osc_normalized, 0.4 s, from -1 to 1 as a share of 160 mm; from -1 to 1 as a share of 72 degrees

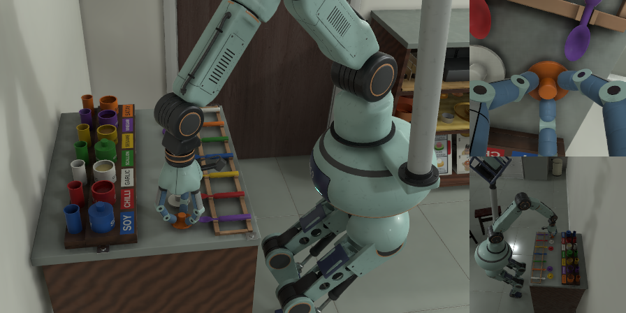R 433 204 25, 0 0 -100, 30 96 0, 23, tips 0 -19 147, 17 10 147, -17 10 147. Base. Camera 508 1052 776, -18 -80 -57, -98 19 4

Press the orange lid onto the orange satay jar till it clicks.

[0.000, 0.000, -0.009, 0.000, 0.000, 0.000, 0.84, 0.000, 0.024, 0.002, -0.023, -0.012, 0.000, 0.020, -0.010, 0.001, 0.000, 0.000, 0.000]
